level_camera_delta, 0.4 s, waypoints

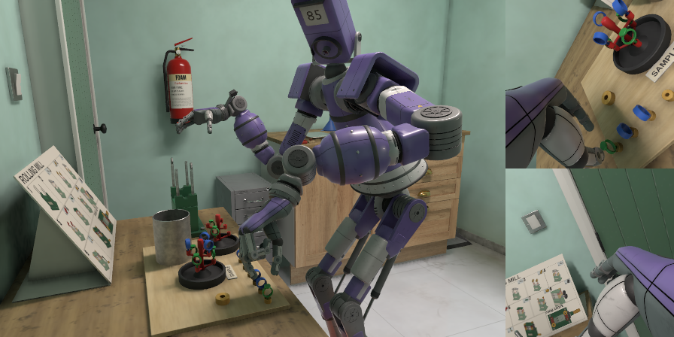R -213 145 1325, -23 49 -84, -97 -16 18, 96, tips 15 -12 123, 21 106 124, 4 106 125, -13 107 122. L 11 350 661, 12 91 -39, 96 0 29, 15, tips 15 -26 124, 16 -67 126, 6 -44 74, -10 -40 66. Base. Camera 1224, -1 22 98, 100 3 0

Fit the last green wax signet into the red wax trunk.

R500500500t500500500i500500500r500500500 L505523494500497500489t500493500i500510500m500500500r500500500 B500500500
